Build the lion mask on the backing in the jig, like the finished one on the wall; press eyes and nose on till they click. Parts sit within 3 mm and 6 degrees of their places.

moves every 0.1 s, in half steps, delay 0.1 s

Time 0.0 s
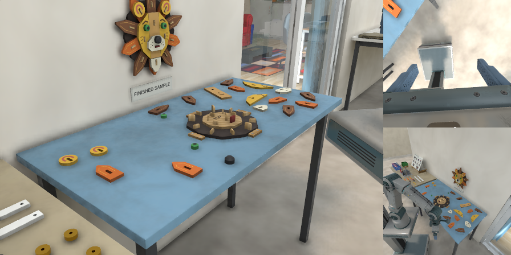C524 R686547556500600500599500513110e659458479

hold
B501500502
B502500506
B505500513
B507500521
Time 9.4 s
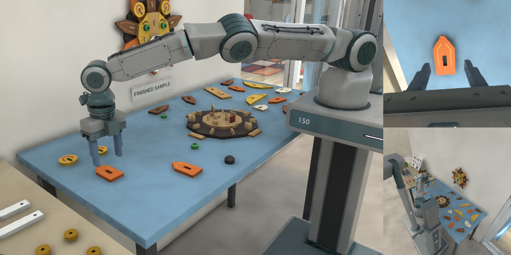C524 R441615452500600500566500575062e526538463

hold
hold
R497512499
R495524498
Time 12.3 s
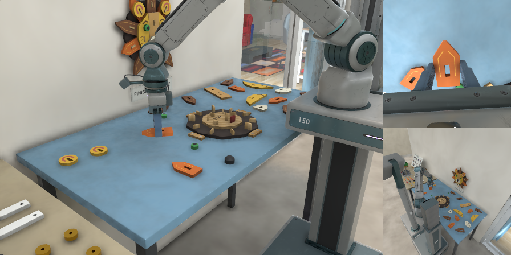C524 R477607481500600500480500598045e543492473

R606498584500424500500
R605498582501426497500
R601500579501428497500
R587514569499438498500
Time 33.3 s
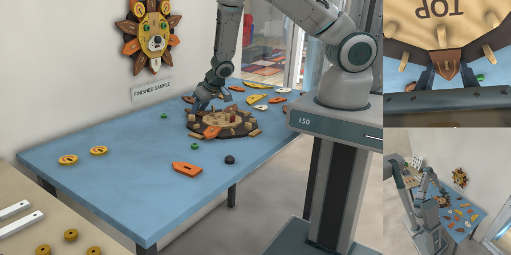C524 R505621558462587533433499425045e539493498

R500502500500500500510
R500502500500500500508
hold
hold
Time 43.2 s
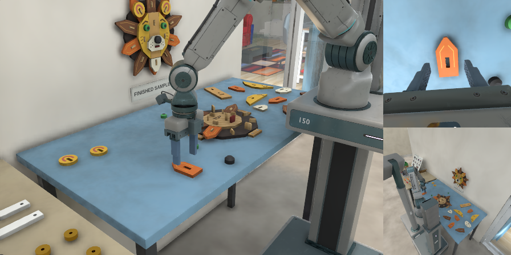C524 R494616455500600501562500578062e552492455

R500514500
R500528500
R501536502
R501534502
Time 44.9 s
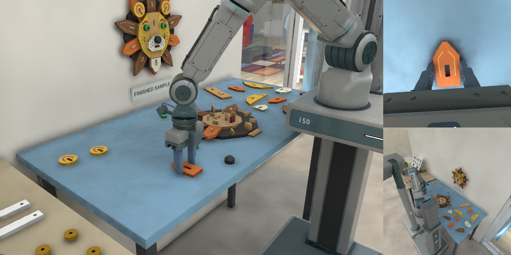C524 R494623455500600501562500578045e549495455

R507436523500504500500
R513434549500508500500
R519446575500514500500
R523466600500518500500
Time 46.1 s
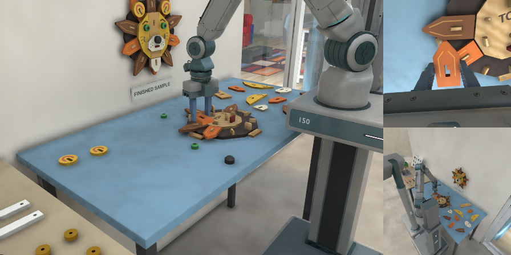C524 R508607510500600500585500553045e553479483

R531498623502522499500
R531500623502520499500
R530500621500520500500
R530500621500522500500
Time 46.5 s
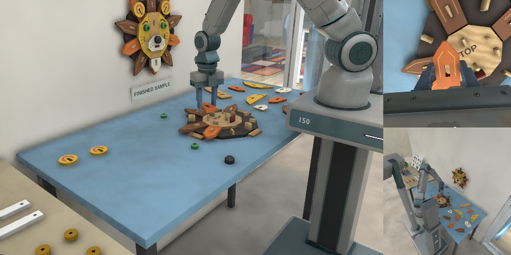C524 R515607540500600500593500537045e551480502

R529502613500520500500
R523512591500516500500
R518524569502512499500
R510526539503508501500
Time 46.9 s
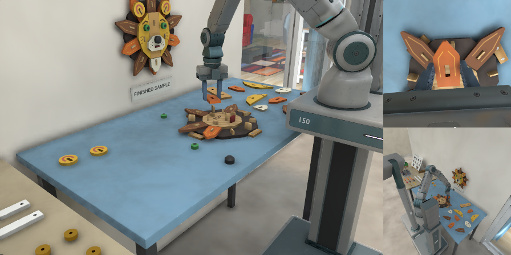C524 R521609562500600500597500524045e549485514

R504522518
R503512505
hold
hold
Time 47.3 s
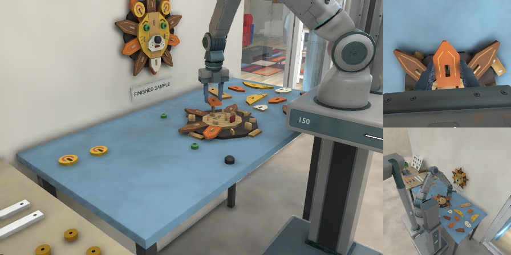C524 R522613566500600501598500522045e548487516

hold
R498504501
R497510499
R499512498
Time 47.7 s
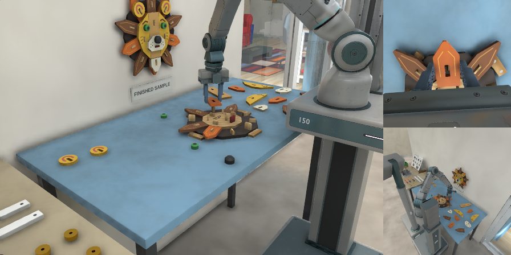C524 R521614566500600501598500522045e547487517

R500512500
R500512500
R500512500
R502516499
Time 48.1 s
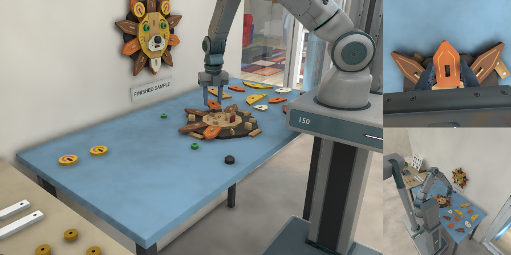C524 R521616566499600501598500521045e547488517

R501522497
R500524500
R500522500
R500514500
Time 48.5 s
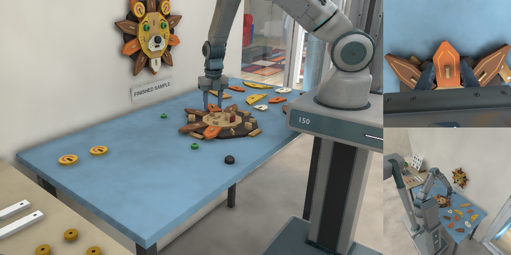C524 R521621566500600501598500522045e545492520

hold
R500502500500500500500
hold
R500502500500500500510
R500502500500500500508
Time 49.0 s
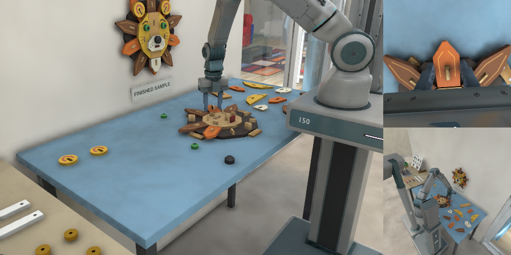C524 R521621566500600501598500522045e544492520

R500500500
R500488500
R501472502
R504452509500498500500
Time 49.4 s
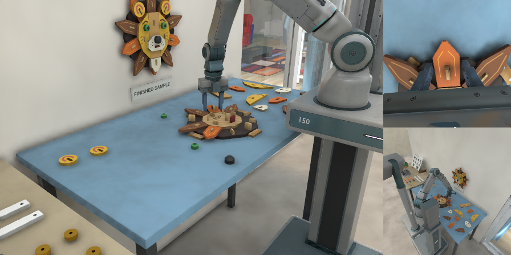C524 R521620566500600501598500522053e545490519

R511440522500496500509
R521444548500492500500
R533460573499490498500
R543480597497486499500
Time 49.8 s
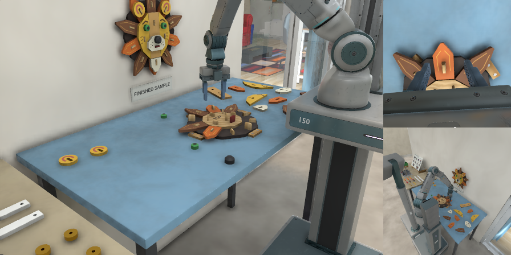C524 R525609573500600501597500526062e551485521

R549496609498482501500
R555502616500482500500
R555500616500482500500
R553500617500482500500
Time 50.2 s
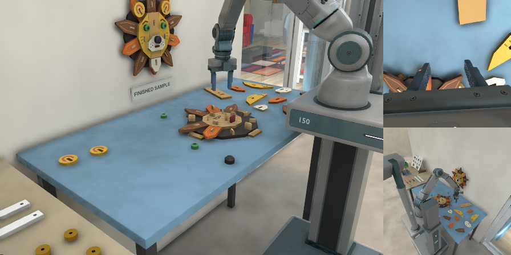C524 R536607597500600500593500538062e556490538

R553500617500482500500
R555502616500482500500
R555502616500482500500
R553504612500484500500
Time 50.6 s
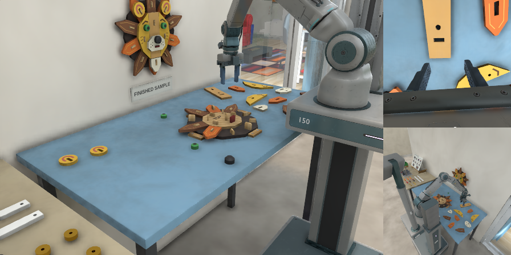C524 R546607619500600500587500548062e561496551

R548506608500484500500
R541520589503486501500
R533536566503490501500
R517538539500494500500
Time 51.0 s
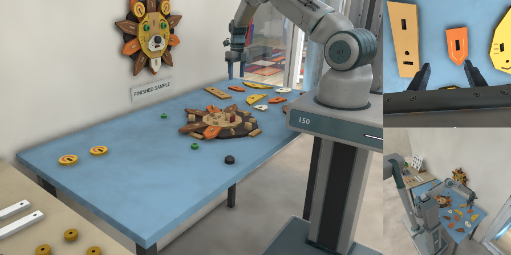C524 R557610643500600500581500559062e570511569

R506528517
R502514504
R500504500503500501500
hold
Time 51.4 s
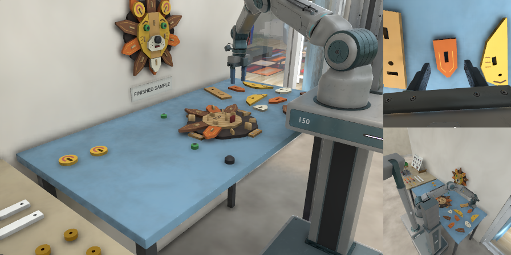C524 R559615647500600499579500561062e570516571

hold
R500512500
R498526501
R498536501
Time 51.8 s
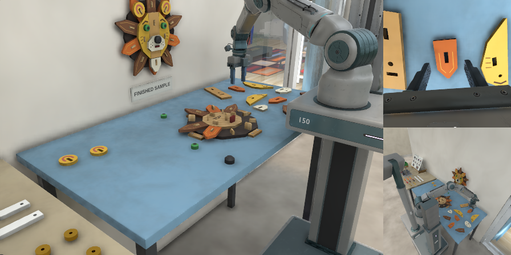C524 R559617647500600500579500561062e570517572

R497536499
R499526498
R500514500500500500460
R500506500500500500460
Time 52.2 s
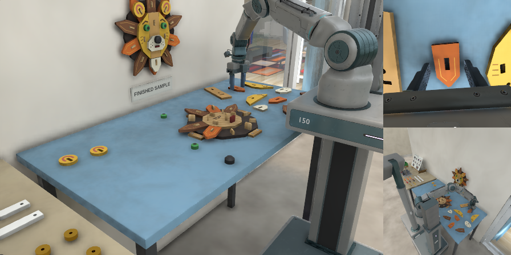C524 R558624647500600500579500561062e570520573

R500502500500500500460
R500502500500500500490
R500502500500500500490
R500502500500500500490
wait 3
R500488500
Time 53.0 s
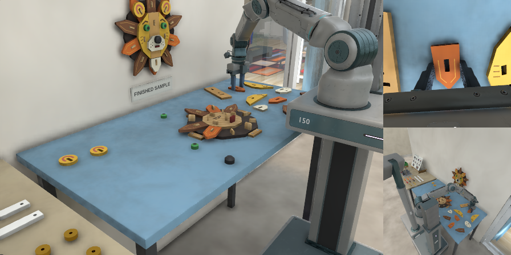C524 R558624647500600500579500561045e570521573

R501472497500498500500
R499446485500494500500
R498432468500486500500e492438466
R495434440500472500500
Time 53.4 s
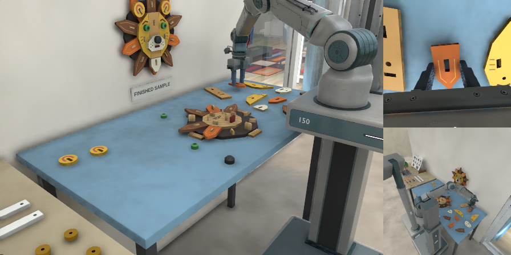C524 R558614644500600500576500565045e569512569

R496450411499462498500
R495470386499452498500
R493488372498444501500
R492496366498442501500
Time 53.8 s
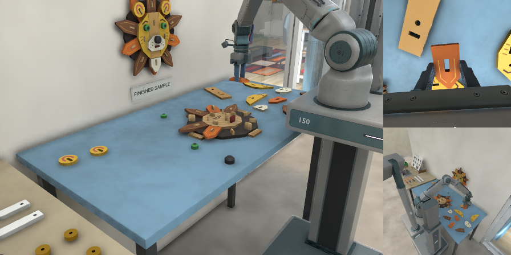C524 R557608625500600500554500584045e569497559

R492498366499442498500
R492498366499442498500
R492500366497442499500
R495498367498442501500
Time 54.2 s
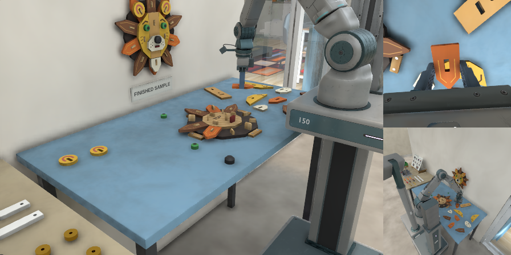C524 R555607592500600500508500600045e573479542

R495498367500442500500
R493500368500444500500
R492504375497446499500
R494520396497454499500
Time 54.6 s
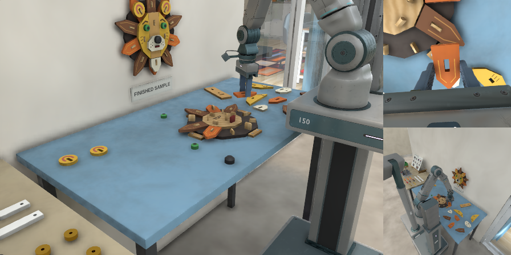C524 R554608564500600500466500594045e576471531

R497534421500466500500
R499538452500480500500
R497530477498490501500
R498516492
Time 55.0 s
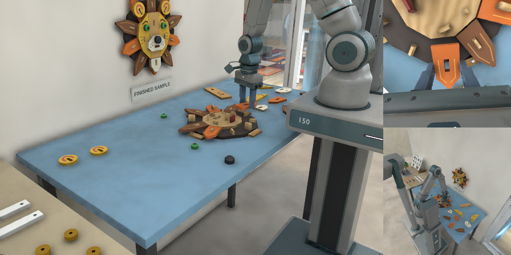C524 R553615552500600500450500587045e572474531

hold
hold
R500504500500498500500
R500510500
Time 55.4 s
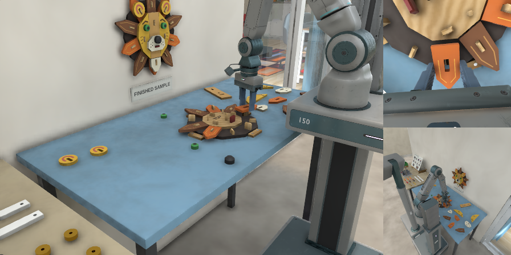C524 R553616552500600499449500586045e572474532

R500512500
R500512500
R500510500
R498510501
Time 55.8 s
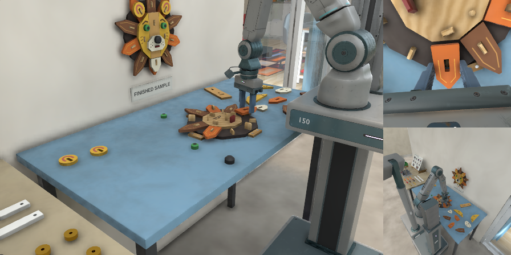C524 R553618552500600499449500586045e570476533

R500512500
R500514500
R500512500
R500510500
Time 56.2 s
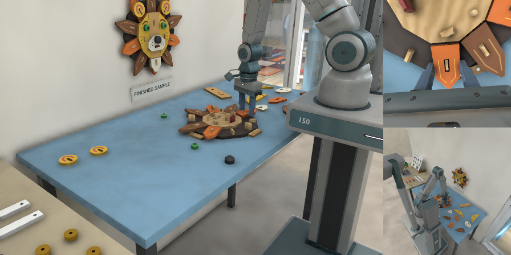C524 R553621552500600499449500586045e569478535

R500506500
hold
R500502500
hold
R500502500500500500510
R500502500500500500508
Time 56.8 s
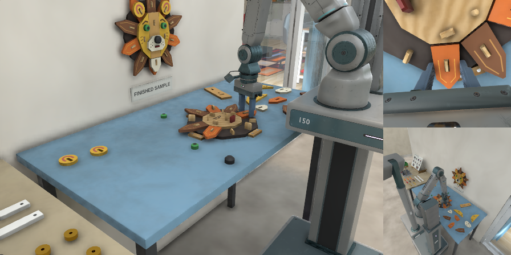C524 R553622552500600500449500586045e568478536

hold
hold
R500498500
R500488500
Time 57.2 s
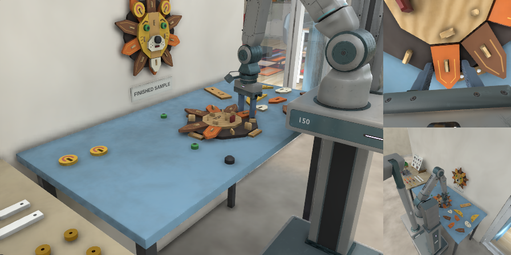C524 R553622552500600500449500586053e568479536

R503474501
R510452506500506500500
R521438516500514500509
R541444533500530500500
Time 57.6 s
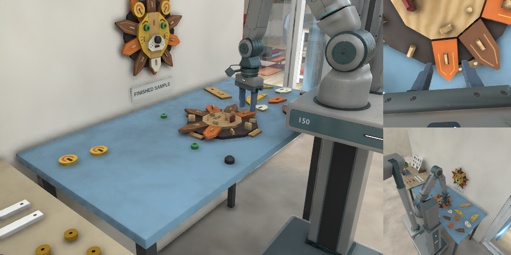C524 R555613554500600500453500588062e575472531

R562462550500544500500
R584482566499558498500
R597494575499568498500
R601498579502572499500
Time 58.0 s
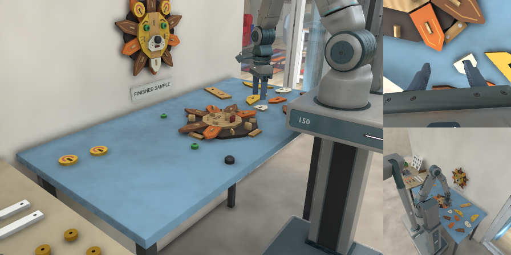C524 R572607567500600499493501600062e585469534

R603500579502572499500
R603500579500572500500
R603500579500570500500
R602500581502570499500
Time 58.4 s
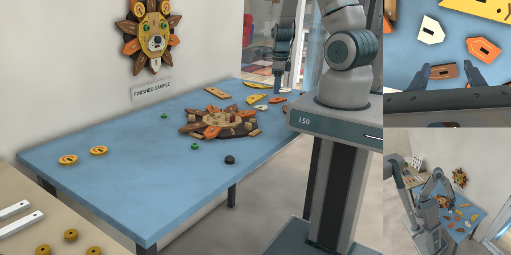C524 R591607582499600500539500592062e591471540

R603500579501572497500
R603500579499572498500
R601500579500570500500
R600502578502570499500
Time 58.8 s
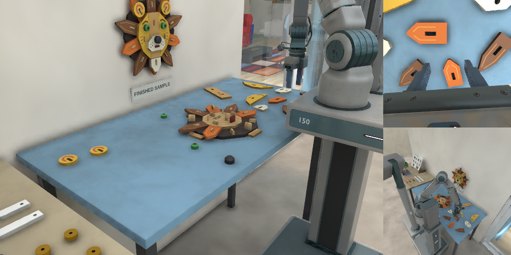C524 R616607601500600499584501554062e598478553

R593506572502566499500e510544553
R576522560502554499500e510550553
R558536545502540499500
R535536525500524500500
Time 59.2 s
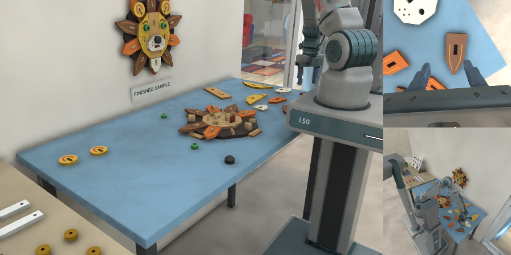C524 R633612614500600500599500515062e601488565

R517526512500512500500
R504514505
hold
hold
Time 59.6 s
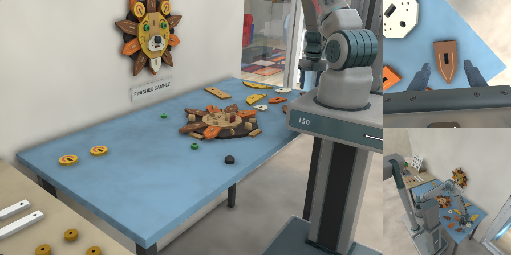C524 R635615616500600500600500509062e602491568

R499500498
R499502498
R499514498
R498528496
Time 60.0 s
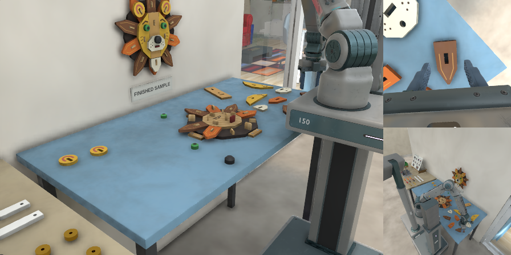C524 R635616616500600500600500510062e602492568

R498538496
R498540496
R498528496
R501514497502500499460
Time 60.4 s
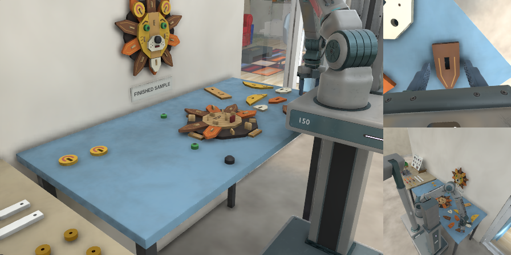C524 R635624615500600500600500510062e604496572

R499506498500500500460
R500504500500500500460
R498504501500500500490
R500504500500500500490
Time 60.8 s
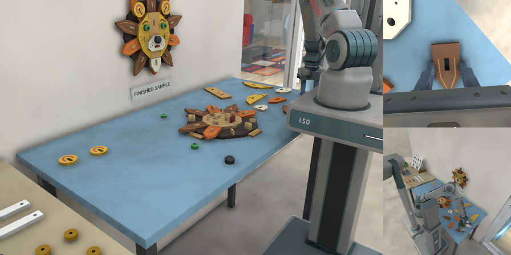C524 R635624615500600500600500510045e604496572

R500504500500500500490
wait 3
R498490501
R497474499
R489450492
R477434485
R455434471
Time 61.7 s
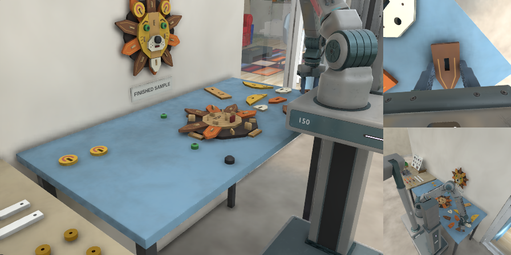C524 R633617614500600500600500510045e601489566

R434444457500498500500
R418464442
R408484431497498499500
R404498427497496499500
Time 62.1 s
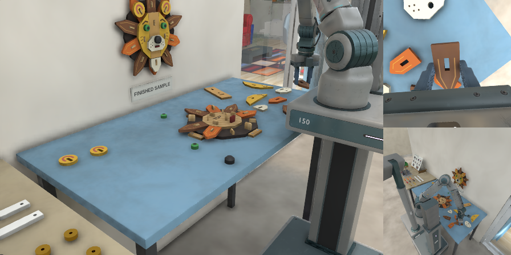C524 R618607603500600501599500511045e592479553

R406500426
R409500424500498500500
R409500424501496502500
R410500422
